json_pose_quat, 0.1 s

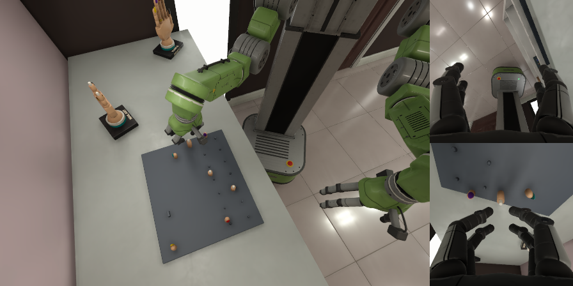R 441 -406 87, -17 -24 -96, 81 -59 0, 26, tips 18 -21 147, 18 21 146, -18 22 147, -18 -22 147. L 562 106 101, 0 0 -100, 0 -100 0, 126, tips 18 74 147, 18 -74 147, -18 -74 147, -18 74 147. Base. Camera 752 -218 638, -47 -13 -87, -24 97 -1
{"right": {"position": [0.441, -0.406, 0.087], "rotation": [0.067, 0.883, 0.446, -0.132], "gripper": 0.026, "thumb": [0.018, -0.021, 0.147], "index": [0.018, 0.021, 0.146], "middle": [-0.018, 0.022, 0.147], "ring": [-0.018, -0.022, 0.147]}, "left": {"position": [0.562, 0.106, 0.101], "rotation": [0.000, -1.000, 0.000, 0.000], "gripper": 0.126, "thumb": [0.018, 0.074, 0.147], "index": [0.018, -0.074, 0.147], "middle": [-0.018, -0.074, 0.147], "ring": [-0.018, 0.074, 0.147]}, "base": [0.000, 0.000, 0.000]}

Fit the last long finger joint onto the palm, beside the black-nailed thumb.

{"right": {"position": [0.440, -0.406, 0.086], "gripper": 0.027, "index": [0.018, 0.022, 0.146], "ring": [-0.018, -0.022, 0.146]}, "left": {"position": [0.561, 0.106, 0.101], "rotation": [0.001, -1.000, 0.000, 0.001]}}
